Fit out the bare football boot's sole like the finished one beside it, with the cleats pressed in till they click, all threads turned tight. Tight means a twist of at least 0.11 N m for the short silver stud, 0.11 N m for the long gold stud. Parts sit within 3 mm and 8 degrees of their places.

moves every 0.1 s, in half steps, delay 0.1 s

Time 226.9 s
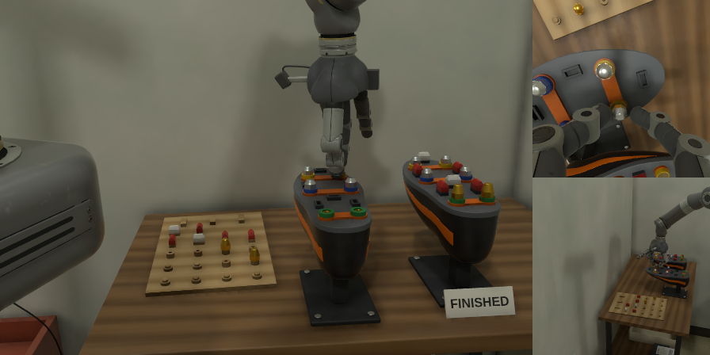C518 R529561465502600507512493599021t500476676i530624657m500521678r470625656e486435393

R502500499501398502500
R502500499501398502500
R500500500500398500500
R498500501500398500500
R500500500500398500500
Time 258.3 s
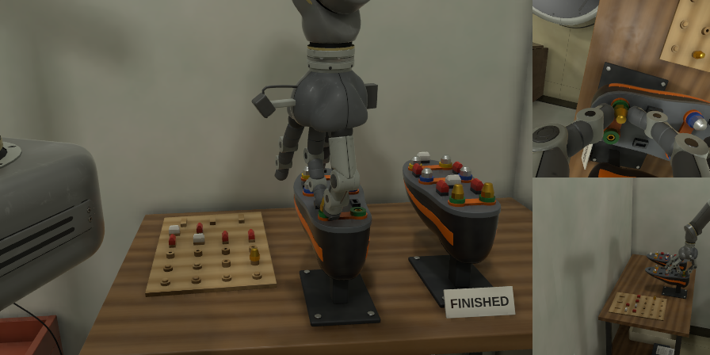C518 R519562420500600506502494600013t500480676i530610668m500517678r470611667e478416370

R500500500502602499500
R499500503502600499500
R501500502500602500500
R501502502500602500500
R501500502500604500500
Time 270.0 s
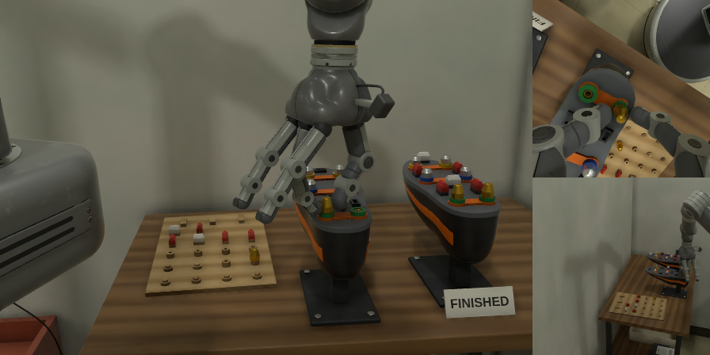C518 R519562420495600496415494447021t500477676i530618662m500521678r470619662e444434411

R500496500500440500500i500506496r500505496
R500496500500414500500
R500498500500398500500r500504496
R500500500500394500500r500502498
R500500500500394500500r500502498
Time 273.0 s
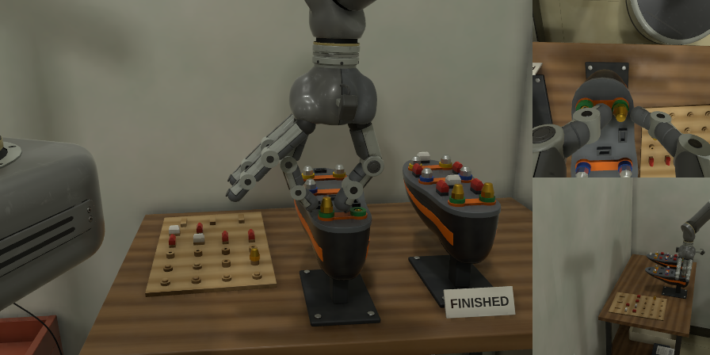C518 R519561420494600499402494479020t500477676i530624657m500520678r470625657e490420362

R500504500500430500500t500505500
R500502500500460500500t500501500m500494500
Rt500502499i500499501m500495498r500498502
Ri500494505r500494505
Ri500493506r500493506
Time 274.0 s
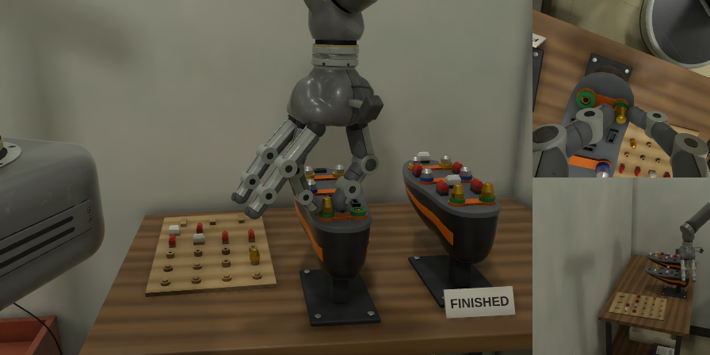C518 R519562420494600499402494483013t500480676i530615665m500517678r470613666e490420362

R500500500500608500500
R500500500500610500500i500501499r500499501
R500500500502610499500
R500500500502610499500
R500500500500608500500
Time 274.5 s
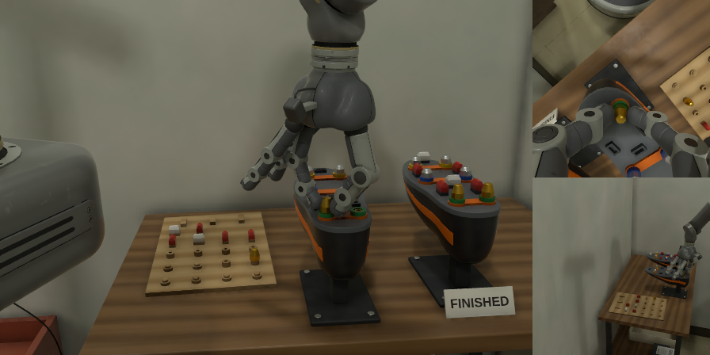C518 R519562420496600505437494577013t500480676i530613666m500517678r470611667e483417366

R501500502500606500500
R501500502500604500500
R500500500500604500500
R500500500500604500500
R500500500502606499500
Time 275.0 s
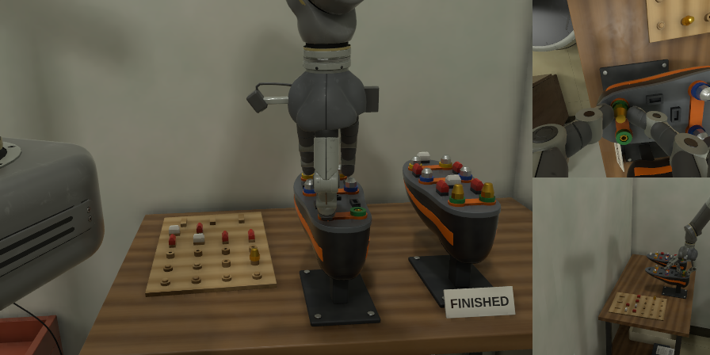C518 R519562420502600506532494594014t500479676i530613667m500516678r470611667e474415373

R500500500500606500500
R501500502500604500500
R501502502499606498500
R500500500499608498500
R500500500500608500500m500497499
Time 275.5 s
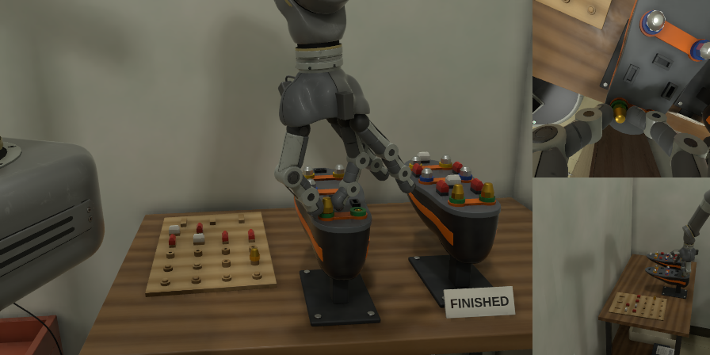C518 R519562420507600501597493521014t500479676i530613667m500516678r470611668e464416383

R500502500500610500500
R500502500500610500500
R500500500499610498500
R500500500499610498500
R500502500500610500500
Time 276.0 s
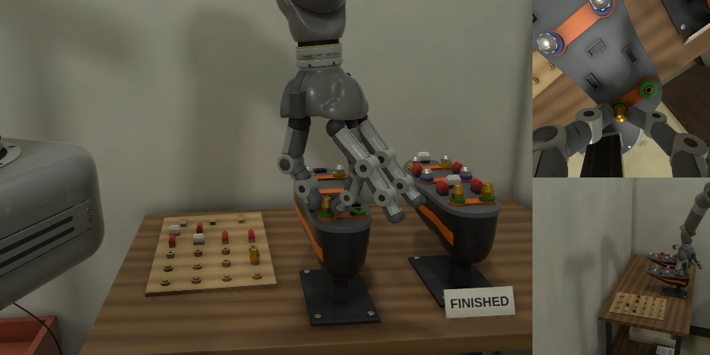C518 R519562420504600494558493419014t500479676i530613667m500516678r470611668e455421394

R502500499500610500500
R502500499500610500500
R500502500499610498500
R500502500499610498500t500504499
R500500500500608500500
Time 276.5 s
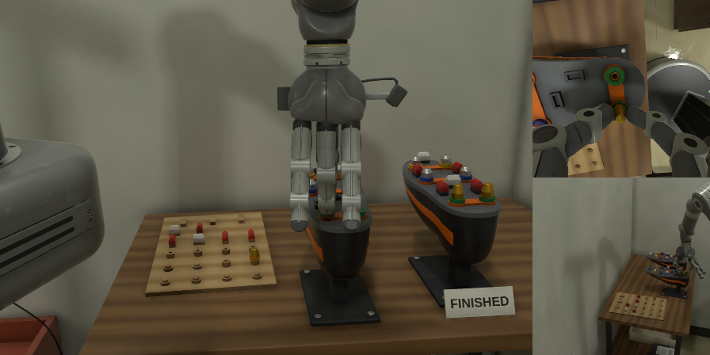C518 R519562420498600493467493406013t500479676i530613667m500516678r470611668e448429405

R502500499502608499500
R502502499500600500500t500503499
R500500500500582500500
R500500500500554500500
R500500500500524500500
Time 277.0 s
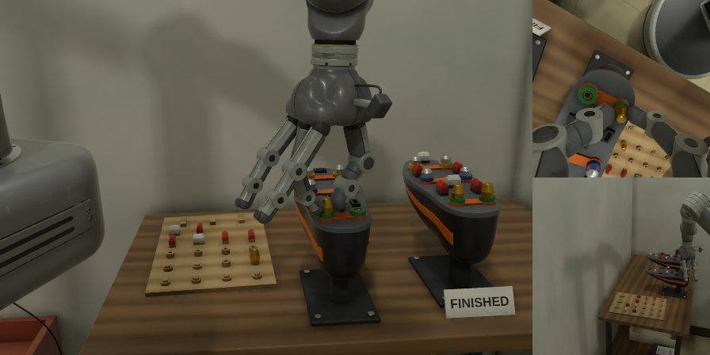C518 R519562420494600497408494461013t500480676i530613667m500517678r470611668e443436412

hold
R500502500
hold
Rt500501499i500502499m500498499
R500500500t500499500i500501500m500500501
Rt500498500m500501500
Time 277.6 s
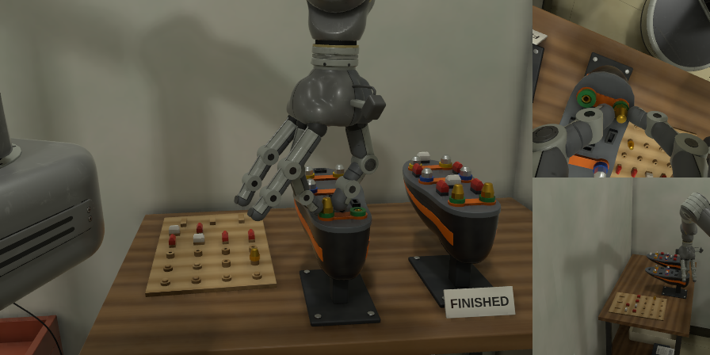C518 R519562420494600497407494463016t500479676i530613667m500518679r470611668e442436413

Rt500497500m500503500
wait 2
Ri500505496m500502500r500506496
Ri500507495m500501500r500510493
R500498500500484500500i500510492r500510492
R500496500500458500500i500509492r500507494
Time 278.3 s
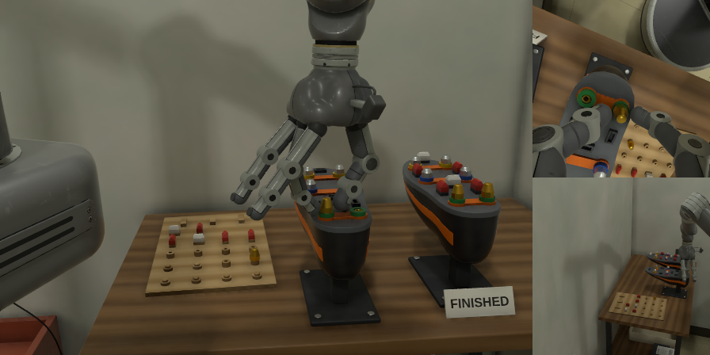C518 R519562420494600497409494459021t500477676i530618663m500521678r470619662e443436412

R499494498500432500500r500505496
R500496500500410500500i500504497
R502498499500398500500i500505496
R502500499500394500500
R500500500500392500500
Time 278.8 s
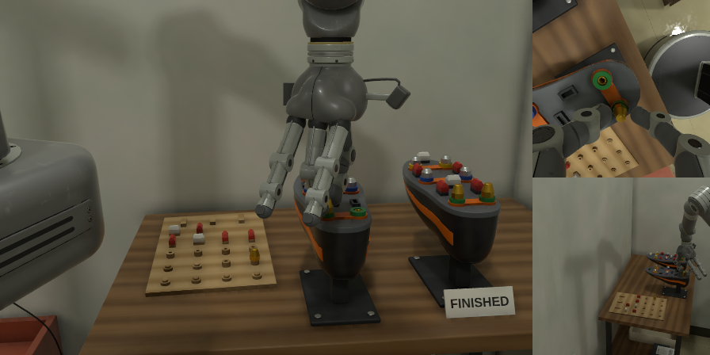C518 R519561420499600494481494402021t500477676i530624658m500521678r470624657e448428404

R500500500500394500500
R500498500500394500500r500500499
R500498500500394500500
R500500500500394500500r500501499
R500500500500394500500r500503497
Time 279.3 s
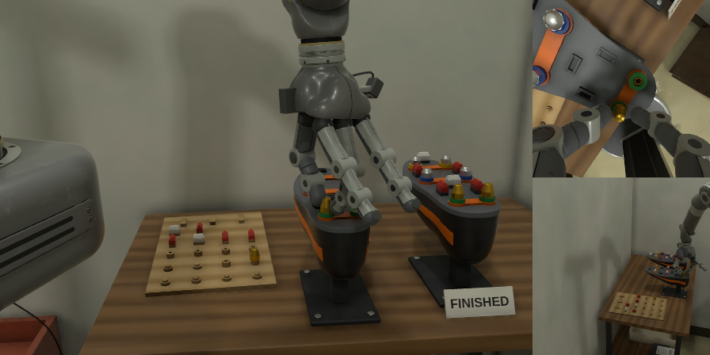C518 R519561420505600495567493426021t500477676i530623658m500521678r470621661e455421394

R500500500500394500500r500503497
R499500498500396500500r500505496
R499500498500394500500
R500498500500394500500
R500498500500404500500
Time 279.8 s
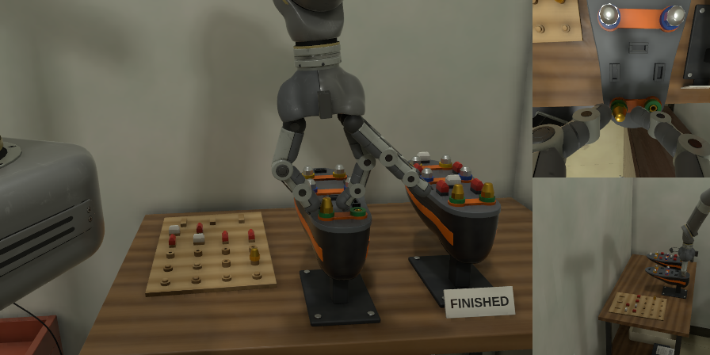C518 R519561420507600501598493520021t500477676i530623658m500521678r470623658e463416383

R500500500498422501500r500502498
R500502500498448501500
R500508500499478503500
R500510500499496503500
hold
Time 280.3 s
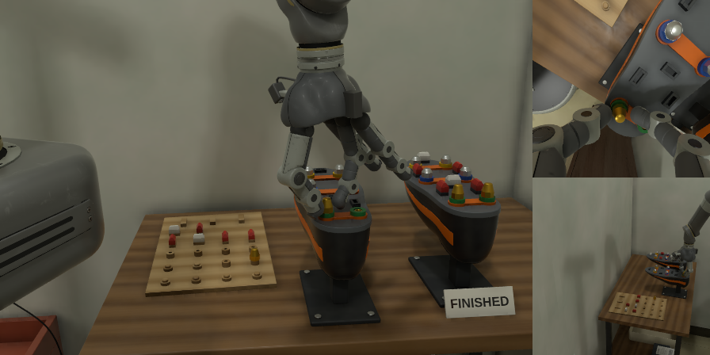C518 R519563420505600503581495558021t500477676i530623658m500521678r470623659e468416380

R500502500t500504500m500494500r500502498
hold
Rt500505500m500494500
Rt500499500m500494500
Rt500508497i500499500m500487494r500501499
Rt500517493i500496503m500474487r500498502
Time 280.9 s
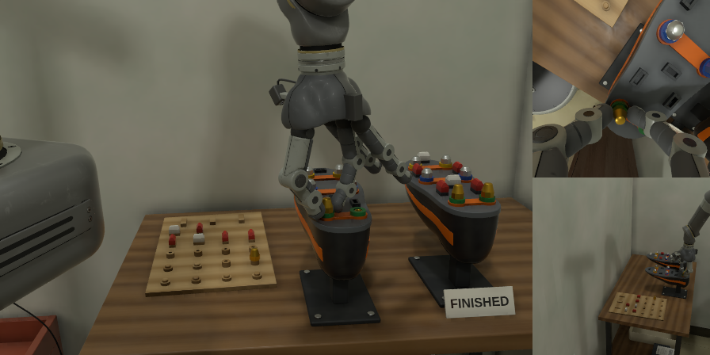C518 R519563420505600503582495558014t500478676i530623658m500516679r470622660e468416380

Rt500525488i500493506m500465479r500494505
Ri500494505m500466481r500492506
Rt500524489i500495504r500492506
Ri500495504m500465481r500494504
Ri500495503r500498501
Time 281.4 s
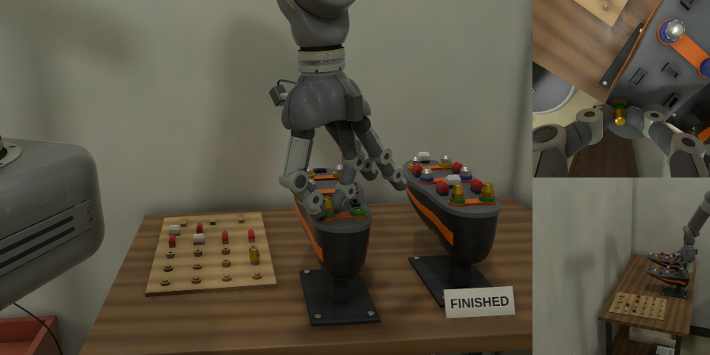C518 R519563420505600503582495558010t500480675i530612668m500514678r470608670e468416380

hold
hold
R500498500500520500500
R500498500500544500500
R500498500500562500500i500505497r500504497
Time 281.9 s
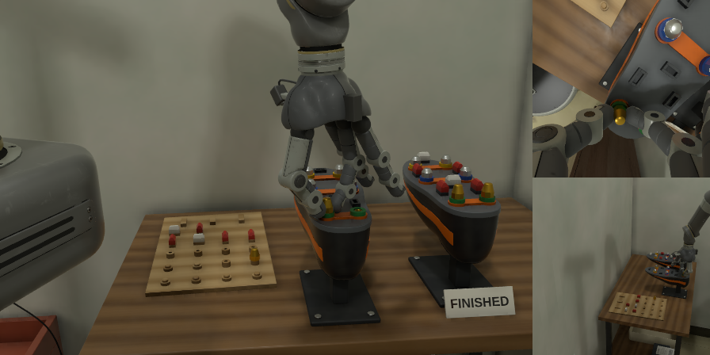C518 R519563420505600502590495544010t500480675i530603674m500514678r470603673e467416382

R500498500500572500500
R500498500500576500500
R500498500500574500500
R500498500500570500500
R500498500500568500500
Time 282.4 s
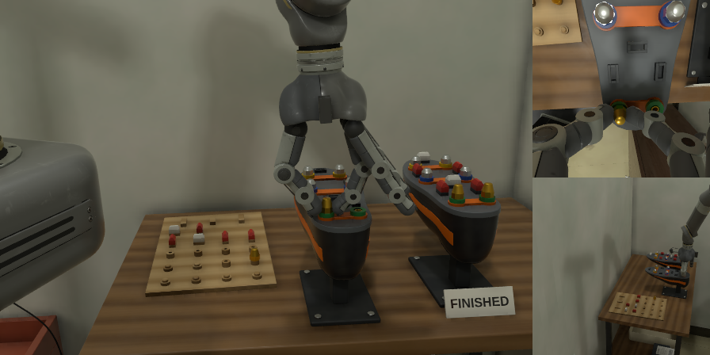C518 R519563420505600499597495476010t500480675i530607671m500514678r470601674e461418388

R500498500500566500500
R500498500500564500500
R501498502500560500500
R501498502500558500500
R501498502502556499500
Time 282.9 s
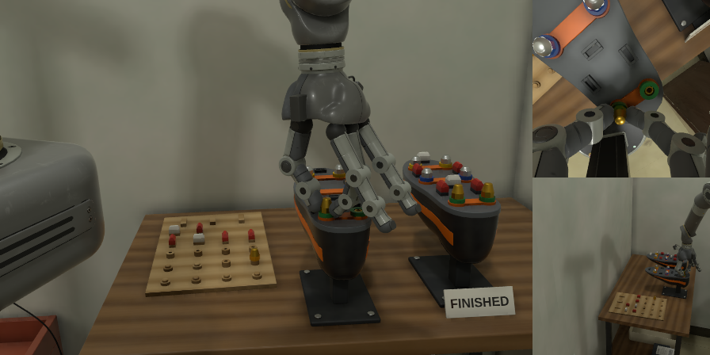C518 R519563420503600496571495429010t500480675i530607671m500514678r470601674e456421394

R501498502501554497500
R501498502500550500500
R501498502500548500500
R500498500500546500500
R500498500500544500500
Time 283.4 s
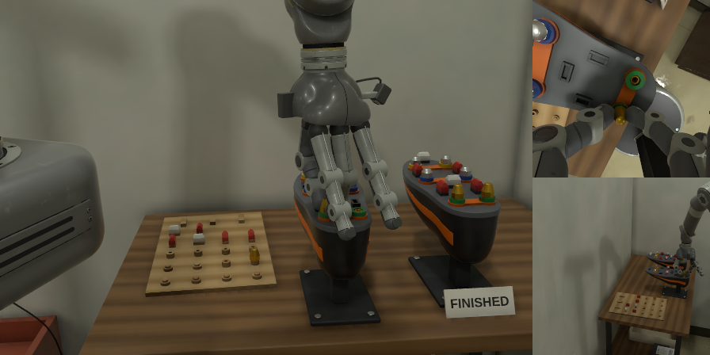C518 R519563420502600495530495405011t500481675i530607671m500515678r470601674e452424399

R499500498500542500500
R496500498500538500500
R495500499500522500500
hold
Rt500522490m500464479
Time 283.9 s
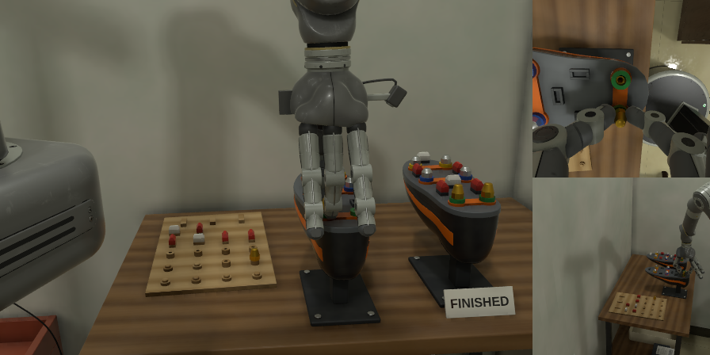C518 R520563420501600495500495400009t500482675i530607671m500514678r470601674e450426402

hold
Rt500517493m500472485r500505497
Rt500506498m500490496r500502499
Rt500499500m500501500r500501500
Rt500498500m500502500r500499500
Rt500497500m500502500
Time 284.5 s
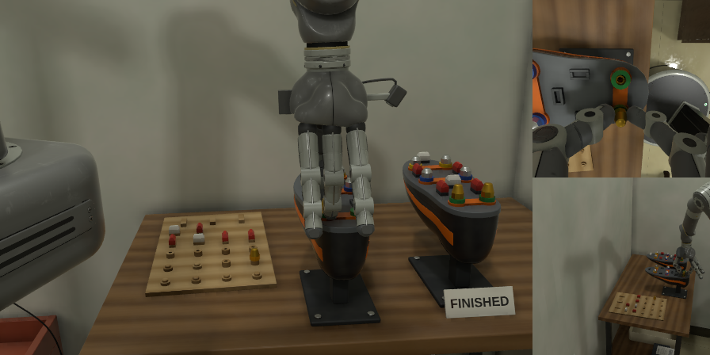C518 R520562420501600495500495400014t500480675i530607671m500517679r470602674e450426402

Rt500496500m500503500
Rt500494500i500508494m500506499r500512493
Rt500494500i500507495m500505499r500516489
R500500500t500498500i500513490m500503499r500513491
Rt500501501
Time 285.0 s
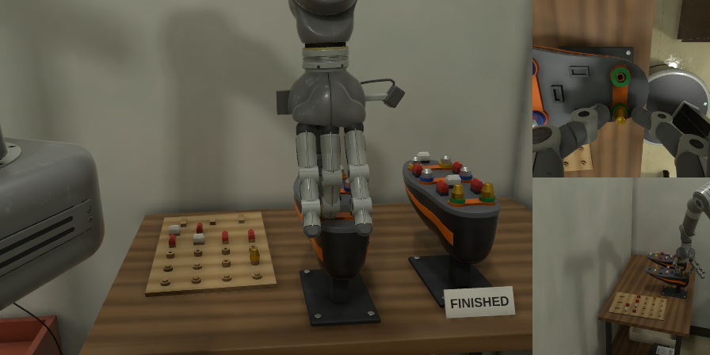C518 R519563420501600495500495400026t500473675i530616665m500523678r470613667e450426402

R500498500i500511490m500499500r500513489
R500482500t500503499i500506495m500494498r500510491
R498466501500498500500t500501500i500505496m500500501r500509492
R492460509500482500500m500501501r500505496
R486464520500462500500m500502501
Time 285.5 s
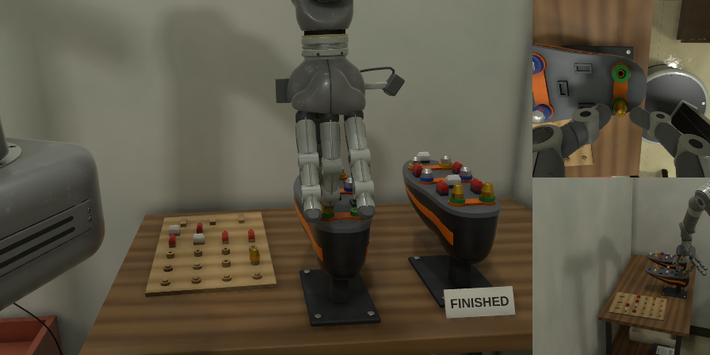C518 R519557421501600495506495400022t500476676i530624658m500521678r470620661e448423398

R476474535498440501500r500505496
R468486544498420501500
R463492549498410501500r500501499
R465492548500408500500r500501499
R465490548500410500500
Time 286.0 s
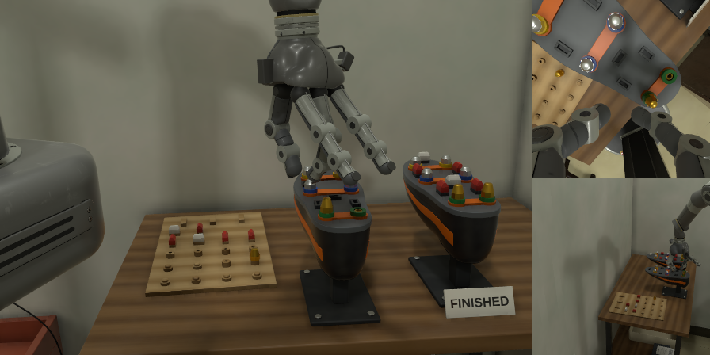C518 R510552432505600496572494431023t500475676i530625657m500522678r470623658e446418392

R463490549500410500500r500502498
R466492549500408500500
R467496547500410500500
R470508540500410500500
R476522535501410502500
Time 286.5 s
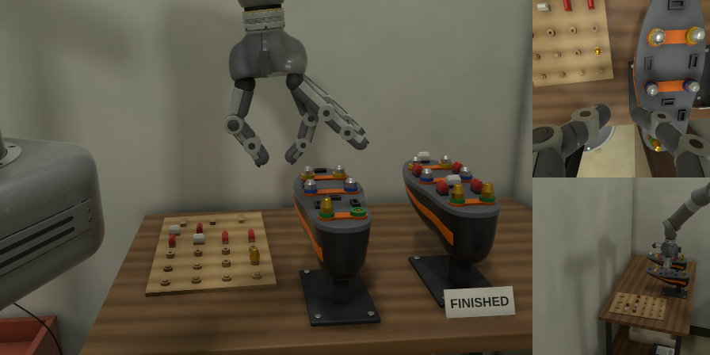C518 R501551445507600500599493512023t500475676i530625657m500522678r470623659e448416389

R481538527499408503500
R486550520500408500500
R488556519502410499500r500503497
R487556517501410502500
R488556519501410502500
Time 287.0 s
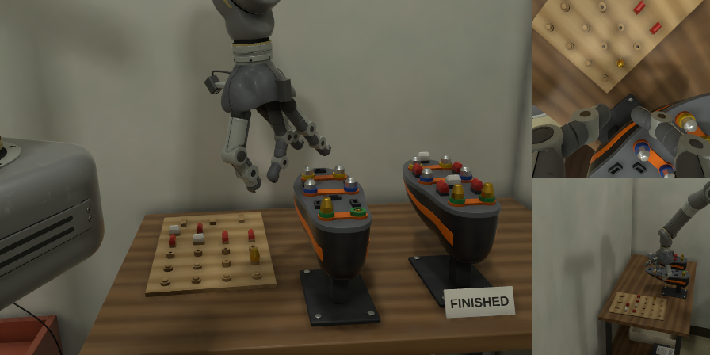C518 R496566452503600505546494588023t500475676i530625657m500522678r470623659e459421393

R488558519500408500500
R487558517500408500500
R488554519503412501500
R489550518503420501500
R491544512501432502500
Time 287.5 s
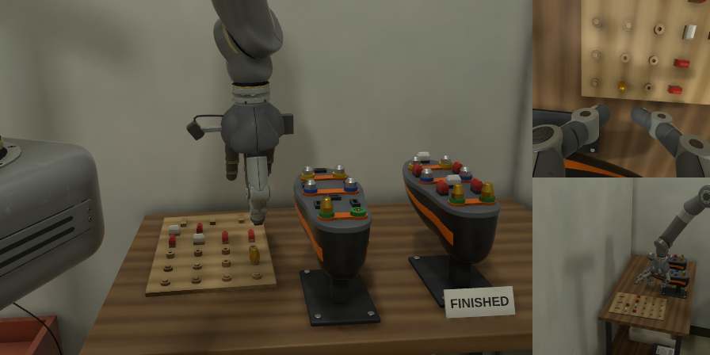C518 R493580457499600506472494596023t500475676i530625657m500522678r470622659e473431398

R493540508500458500500
R499534503500484500500
R500520500
hold
hold
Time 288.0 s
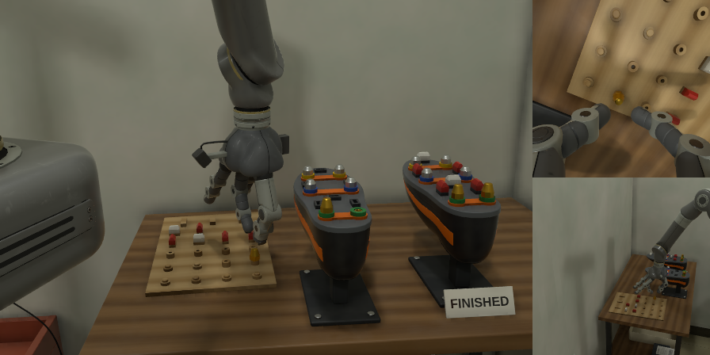C518 R492587458497600505454494589023t500475676i530625657m500522678r470622659e477436401

hold
R500512500
R498526501
R497536499
R499538498503502501500
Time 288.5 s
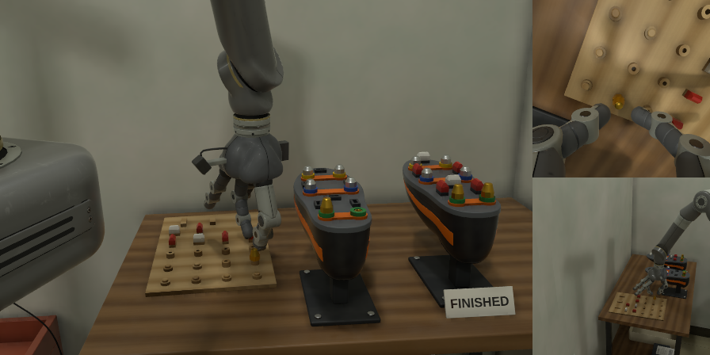C518 R492592458497600505454494589023t500475676i530625657m500522678r470622659e478440404

R501530497
R502520499
hold
hold
R500500500t500504500m500496500r500502498
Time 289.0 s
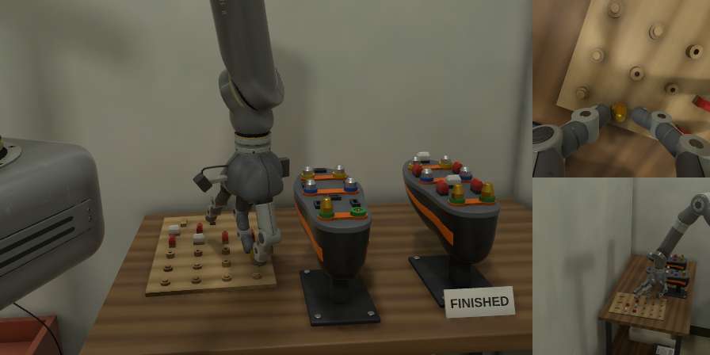C518 R492597458497600506455493589023t500475676i530625657m500522678r470622659e480443405

Rt500505500m500495500
Rt500505500m500495500
Rt500505500m500495500
Rt500505500m500495500
Rt500499500m500495500
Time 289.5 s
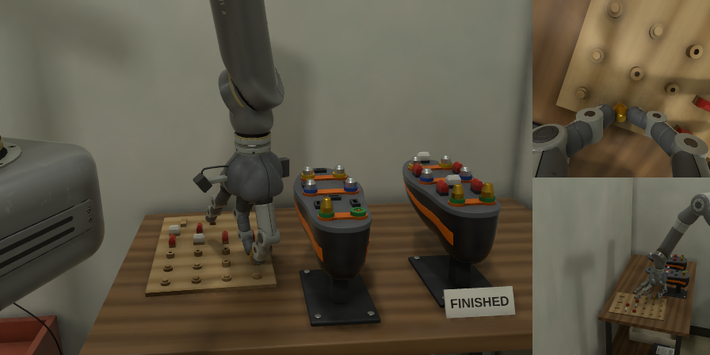C518 R492597458497600506455493589012t500481676i530625657m500516679r470621660e480443405

Rt500502499i500498502m500496498r500502498
Rt500503499i500495504m500496498r500499500
Rt500506498i500494505m500496498r500498502
Ri500495505r500498501
Ri500493505
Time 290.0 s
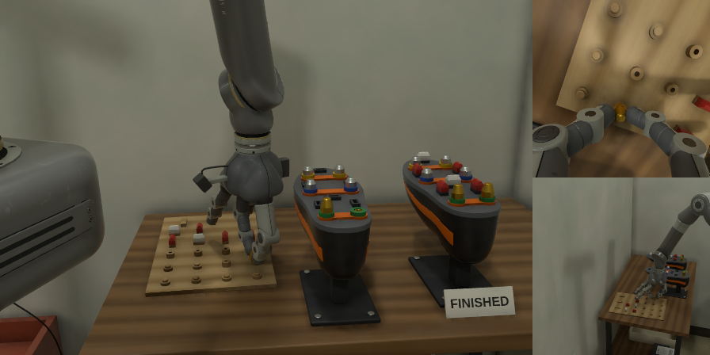C518 R492597458497600506455493589011t500481676i530620661m500515678r470617664e480443405

Rt500504499i500495504m500495498r500501499
Ri500499501r500503498
R500496500
R500482500
R500464500500498500500
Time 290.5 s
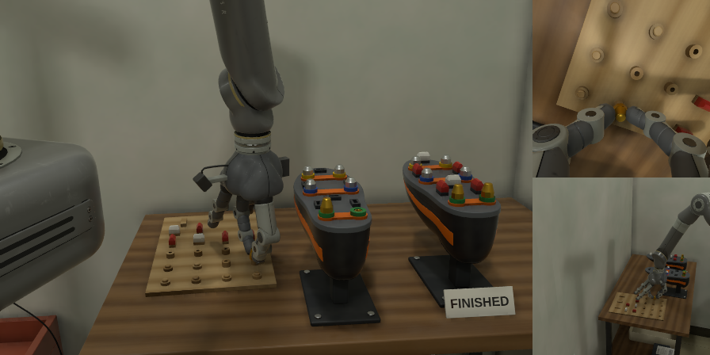C518 R492595458497600506455493589011t500481676i530616664m500515678r470616664e479442404

R502444496500490500500
R505428493500478500500
R510408490500460500500
R517392486498446501500
R520384482498438501500
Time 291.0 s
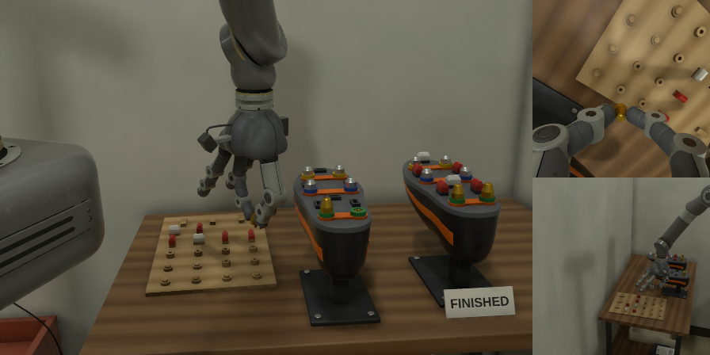C518 R495570455495600505427493568011t500481676i530617664m500515678r470617664e479428391

R524388477498434501500
R538408462497430499500
R559432445498426501500
R575464429498428501500
R583490420500432500500
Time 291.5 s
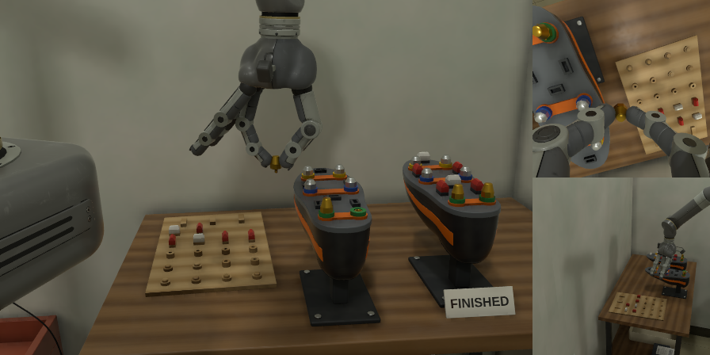C518 R507551443494600501401494514011t500481676i530617664m500515678r470617664e483419371

R586504416500434500500
R586506416498436501500
R576508424498444501500
R564512438500452500500
R536522463499470498500
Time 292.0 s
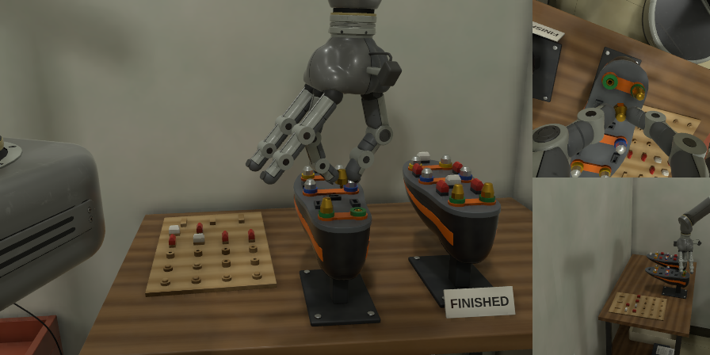C518 R528553422494600498409493459011t500481676i530617664m500515678r470617664e493421358

R514528488
R500522500
hold
hold
hold
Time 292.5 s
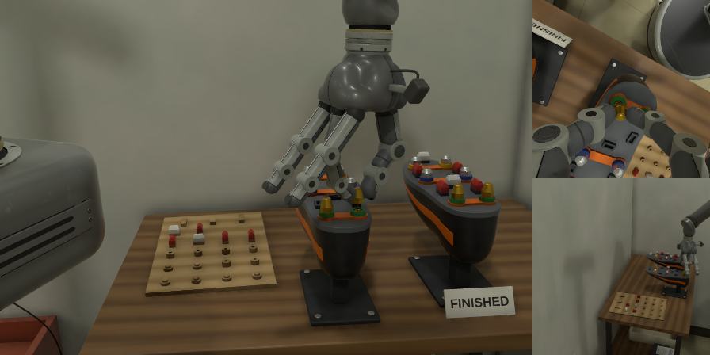C518 R530557420494600497411494455010t500481676i530617664m500515678r470617664e495423359

R502506503
R503512505
R502514503
R499512503
hold
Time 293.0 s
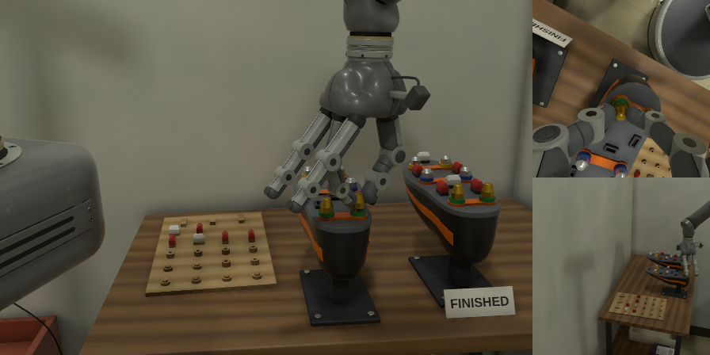C518 R530560421494600497411494455010t500482676i530617664m500515678r470617664e496424360

hold
R500502500500528500500
R499502498500560500500
R497500499500588500500
R497502499500606500500
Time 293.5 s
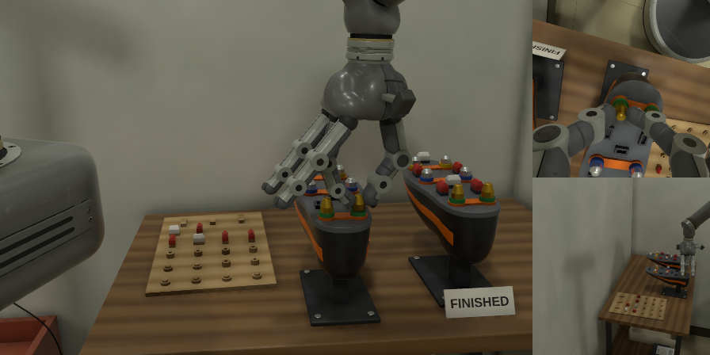C518 R530560420494600500400494494010t500482676i530617664m500515678r470617664e494423361

R497502499500610500500
R499500498500610500500
R500502500501610502500
R498502501501608502500
R498502501500608500500
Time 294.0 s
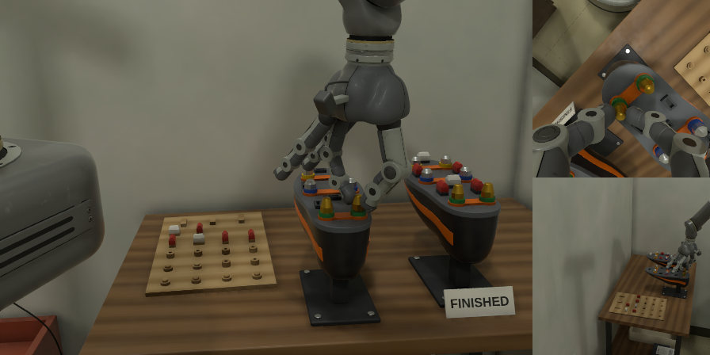C518 R530560421496600506446493584010t500482676i530617664m500515678r470617664e487420366

R498502501500608500500
R498500501500606500500
R498502501500604500500
R498502501500604500500
R498502501500604500500
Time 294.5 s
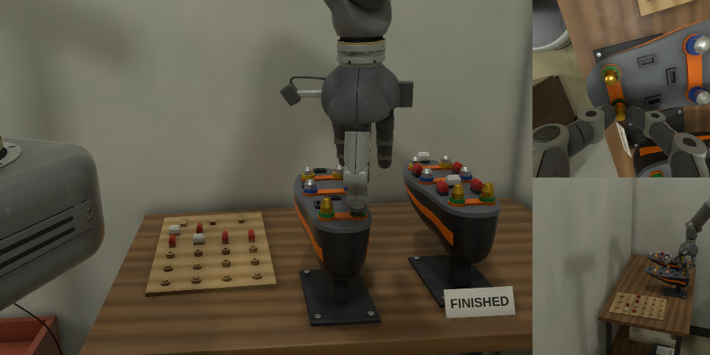C518 R530560420503600506543493590010t500482676i530617664m500515678r470617664e478418374

R499502503500604500500
R499502503500604500500
R499502503500606500500
R501502502500608500500
R501502502499608498500
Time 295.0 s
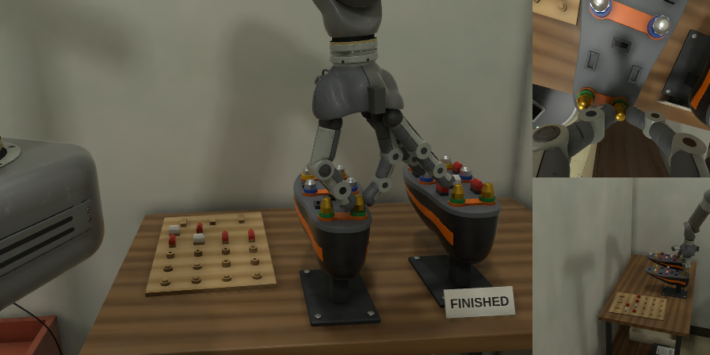C518 R530560420506600501599494510010t500482676i530617664m500515678r470617664e469419384

R501502502497610499500
R501502502500612500500
R501502502500614500500
R500502500500614500500
R500502500499614498500
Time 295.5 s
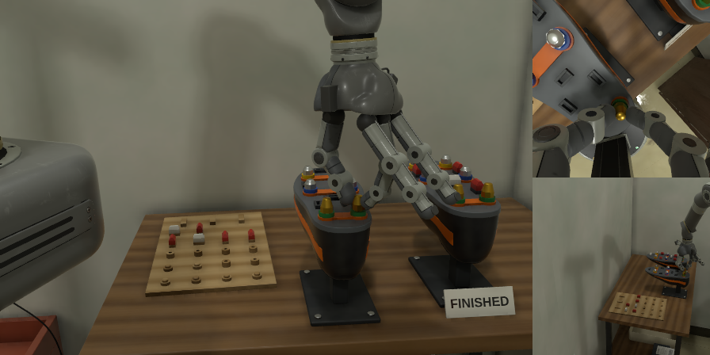C518 R530560420503600495555494417010t500482676i530617664m500515678r470617664e461424396

R500502500497612499500
R500502500498612501500
R502502499500614500500
R500502500500614500500
R500502500500614500500
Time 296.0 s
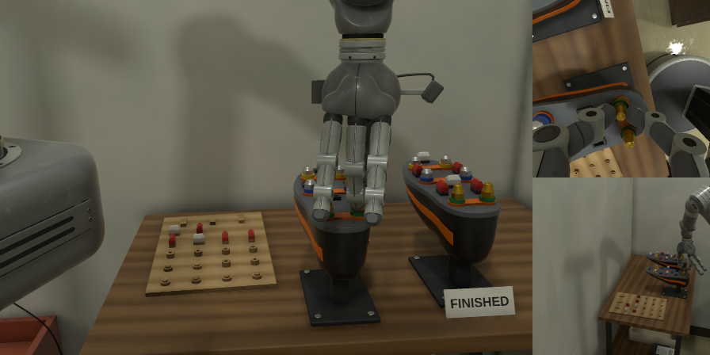C518 R530560420497600494452494413010t500482676i530617664m500515678r470617664e454433408

R500502500500614500500
R499502498500608500500
R499502498500592500500
R499502498498568501500
R500502500498536501500
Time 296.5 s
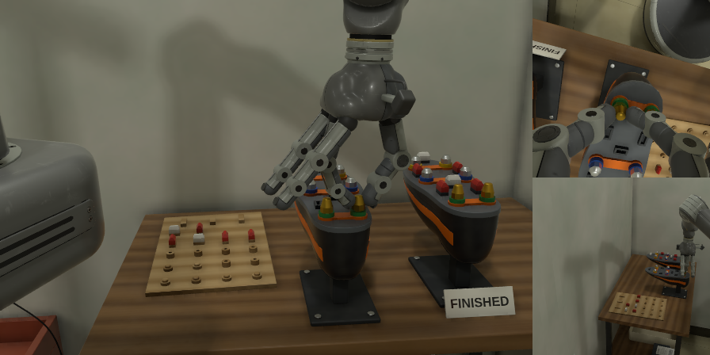C518 R530560420494600499401494486010t500482676i530617664m500515678r470617664e449442416

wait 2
Rt500503499m500497499
Rt500501500m500499500
Rt500499500m500501500
Rt500497500m500502500
Rt500496500m500504500
